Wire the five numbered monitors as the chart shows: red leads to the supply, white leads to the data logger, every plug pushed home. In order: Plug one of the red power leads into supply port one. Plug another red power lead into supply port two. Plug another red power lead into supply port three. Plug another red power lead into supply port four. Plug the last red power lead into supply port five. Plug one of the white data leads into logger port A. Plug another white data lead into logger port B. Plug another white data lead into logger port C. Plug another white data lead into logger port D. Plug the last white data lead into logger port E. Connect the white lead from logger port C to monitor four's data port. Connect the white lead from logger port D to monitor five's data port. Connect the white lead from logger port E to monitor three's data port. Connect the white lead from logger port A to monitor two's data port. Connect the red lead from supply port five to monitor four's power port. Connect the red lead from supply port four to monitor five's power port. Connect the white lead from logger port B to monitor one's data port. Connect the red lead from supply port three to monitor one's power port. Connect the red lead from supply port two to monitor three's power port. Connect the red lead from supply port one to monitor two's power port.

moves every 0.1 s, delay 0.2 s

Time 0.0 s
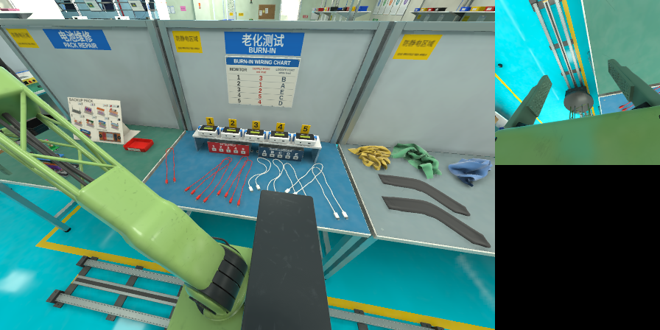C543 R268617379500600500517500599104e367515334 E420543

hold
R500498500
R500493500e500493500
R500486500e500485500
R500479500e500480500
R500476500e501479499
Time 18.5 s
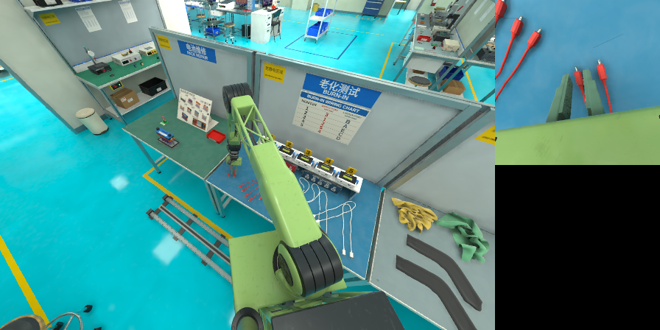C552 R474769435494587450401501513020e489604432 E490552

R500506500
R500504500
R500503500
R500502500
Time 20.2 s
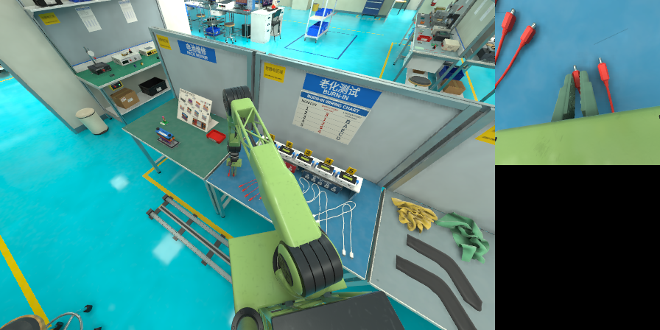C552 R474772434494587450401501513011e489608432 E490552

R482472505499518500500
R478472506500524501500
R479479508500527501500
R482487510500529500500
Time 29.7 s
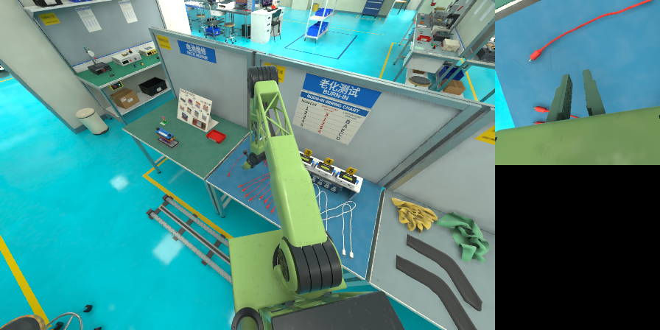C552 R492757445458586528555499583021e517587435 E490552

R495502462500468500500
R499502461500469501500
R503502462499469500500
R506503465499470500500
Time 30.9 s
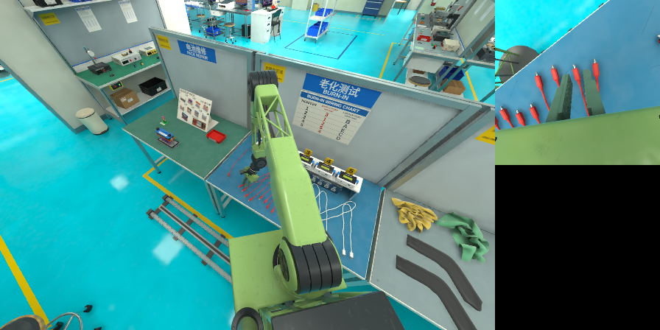C552 R493762405459586470441500581021e517592436 E490552

hold
R500500500
hold
hold
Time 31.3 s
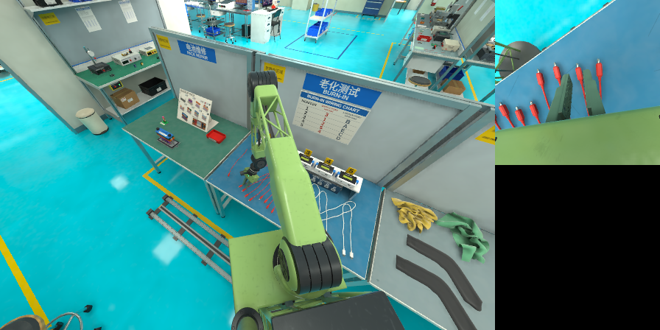C552 R494762404460586469438500579021e517593436 E490552

hold
R499504499
R497509498500499500500
R496513497
R496515496500499500500
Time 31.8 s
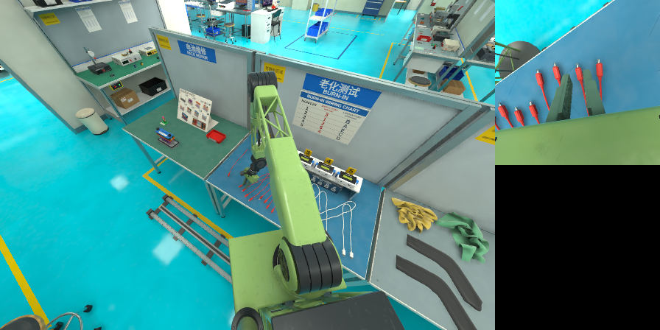C552 R494763403460586469438500578021e517593436 E490552

R498513497
R499511499
R499510500
R500509500
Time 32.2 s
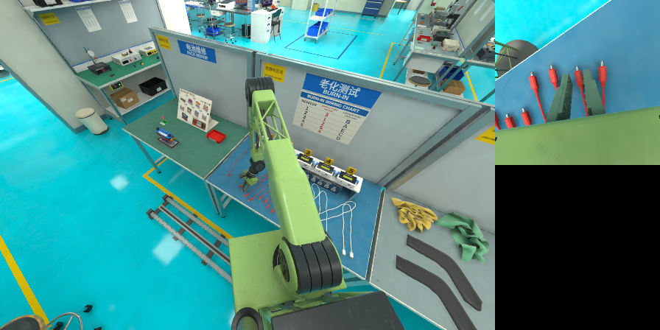C552 R493769402461586468437500578021e515599437 E490552

R500506500
R500504500
R500503500
R500503500
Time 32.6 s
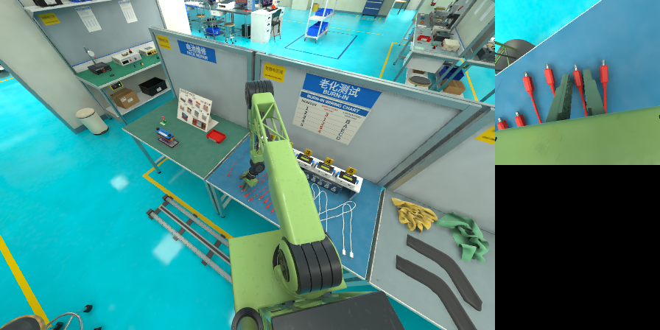C552 R492773402461586468437500578021e514603438 E490552

hold
hold
R500500500500499499479
hold
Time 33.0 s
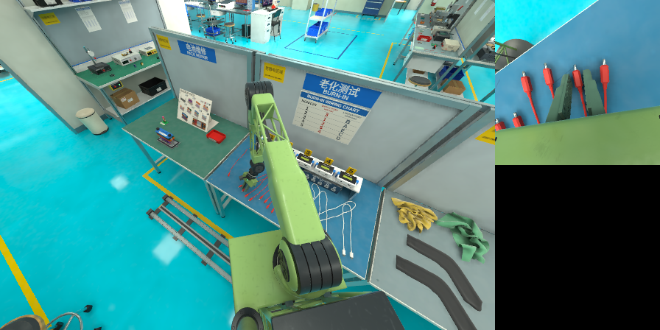C552 R492774402461586468437500578021e514605438 E490552

R500500500500500500500
hold
hold
hold
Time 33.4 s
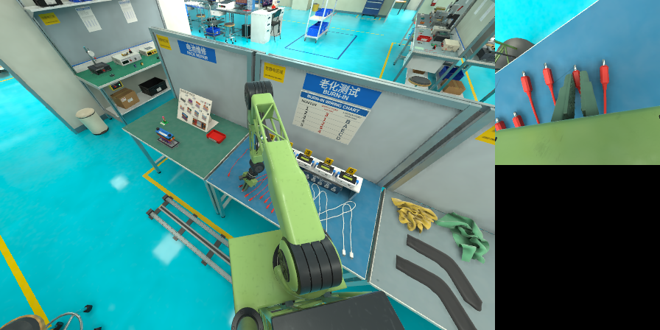C552 R492774402462587468436500577011e514604438 E490552

hold
hold
R500493500
R499485501500502500500
R496477505500506500500
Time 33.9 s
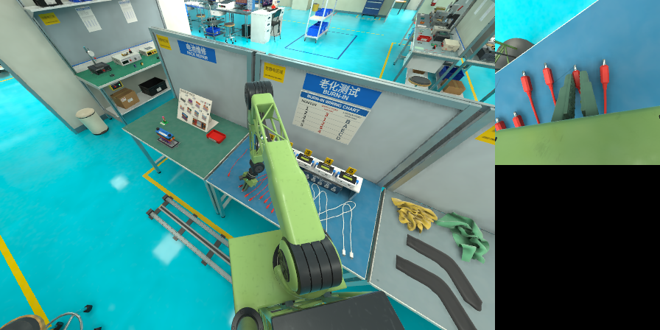C552 R492773402462587468436500577011e514604438 E490552

R493472511500512500500
R490471518500519500500
R489472526500525500500
R492481532500529501500
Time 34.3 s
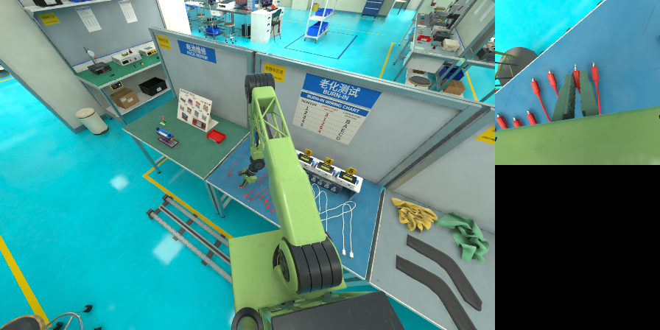C552 R490763406458587474448500585011e514595436 E490552

R496491535500531501500
R501497538500532500500
R505499538501532500500
R510501538501531500500
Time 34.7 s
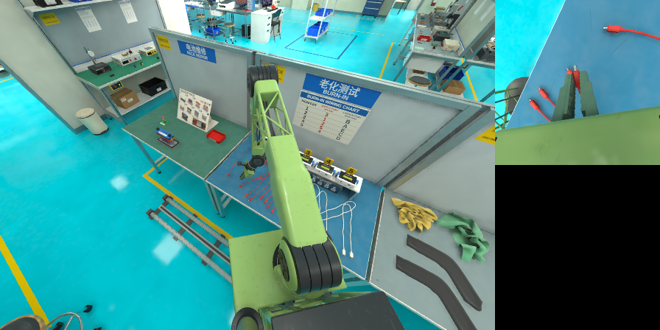C552 R487756420450587494490501600011e517586434 E490552

R514502538501532500500
R518501536501532500500
R521501534500532499500
R525501532500532499500
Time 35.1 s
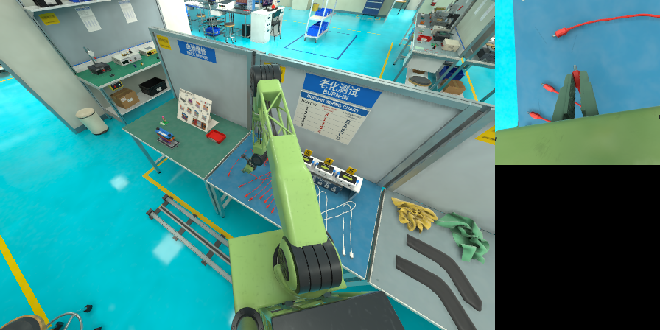C552 R492756437453586519538501592011e520586435 E490552

R528501530501531500500
R532502527501531500500
R535503524500532499500
R536503521500532499500
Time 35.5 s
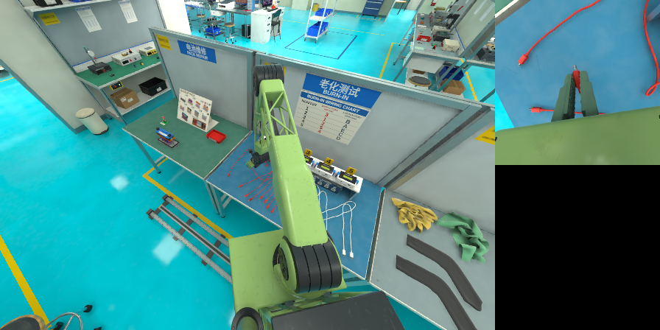C552 R504756451467586538577501564011e523586435 E490552

R538503517500532499500
R539504512500532499500
R540506508500532499500
R540507504500532499500
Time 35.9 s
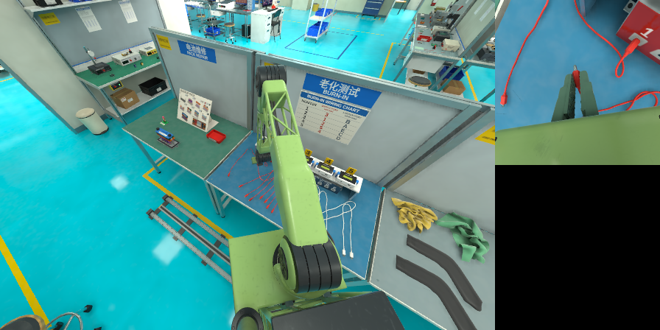C552 R520757459489587548598501520011e526587436 E490552

R540508501500531499500
R537511499500529499500
R534514499500526499500
R529516501500521499500
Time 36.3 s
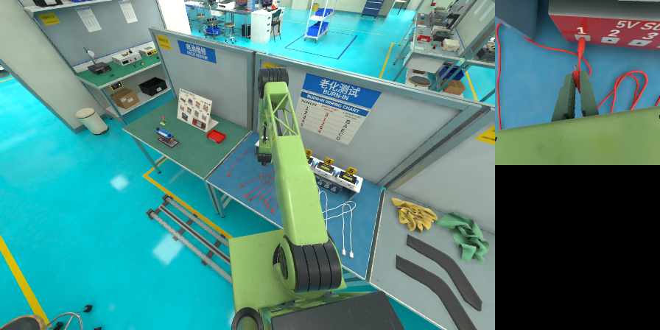C552 R538760461513587548596501473011e529589437 E490552

R523517504500516499500
R515512505500509499500
R508505506500503500500
R504500504
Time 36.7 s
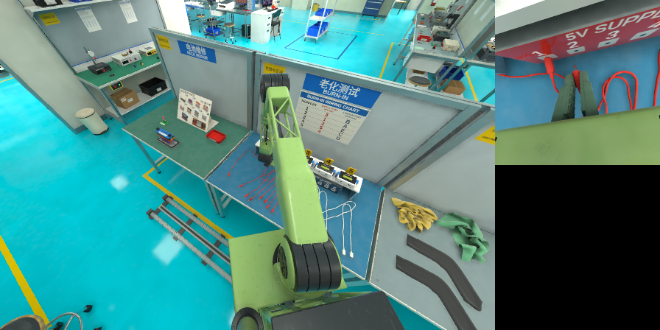C552 R549767462527587542584500446011e532596439 E490552

hold
hold
R500500500
hold
hold
